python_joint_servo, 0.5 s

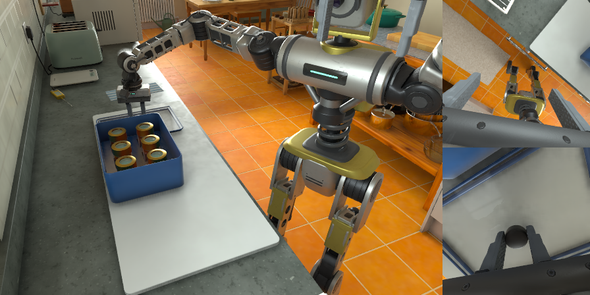R joints 54 101 -72 87 -83 73 116, 285 -606 48, -1 0 -100, 77 -64 0, 33. L joints 163 20 -133 73 -28 108 -144, 369 163 480, 0 0 -100, 0 -100 0, 110. Torso joints 471. Base. Camera 878 343 615, -62 -56 -54, -67 74 -1
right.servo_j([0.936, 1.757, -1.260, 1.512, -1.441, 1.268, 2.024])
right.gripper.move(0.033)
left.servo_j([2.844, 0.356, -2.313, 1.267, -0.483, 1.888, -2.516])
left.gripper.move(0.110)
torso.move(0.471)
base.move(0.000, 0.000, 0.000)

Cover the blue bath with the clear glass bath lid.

right.servo_j([1.040, 1.798, -1.181, 1.525, -1.455, 1.451, 2.014])
right.gripper.move(0.000)
left.servo_j([2.845, 0.358, -2.313, 1.267, -0.483, 1.889, -2.516])
